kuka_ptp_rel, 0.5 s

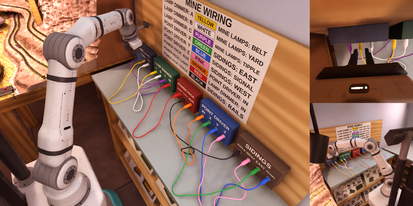R joints -37 26 78 -10 65 40, 574 349 110, 25 -1 -97, 0 -100 1, 21. Torso joints 311. Camera 150 -527 727, 36 62 -69, 86 -52 -2

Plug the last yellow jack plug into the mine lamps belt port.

PTP_REL {A1 -2.76, A2 -14.03, A3 10.37, A4 -0.20, A5 4.09, A6 2.12}
GRIP(59.5)
